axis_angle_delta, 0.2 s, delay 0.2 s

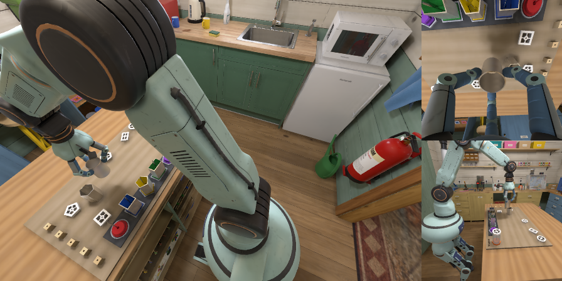R 479 41 188, 1 0 -100, 57 82 1, 43, tips 0 -29 147, 26 15 146, -25 15 147. Base. Camera 2 141 669, 24 -57 -79, -92 -39 0

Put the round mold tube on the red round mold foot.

position: -6.6 6.0 3.9; rotation: 0.10 0.14 -0.99 2.9; gripper: 2.9; thumb: 0.0 0.9 -0.3; index: -1.1 -0.6 -0.4; middle: 1.0 -0.6 -0.4
base: 0.0 0.0 0.0
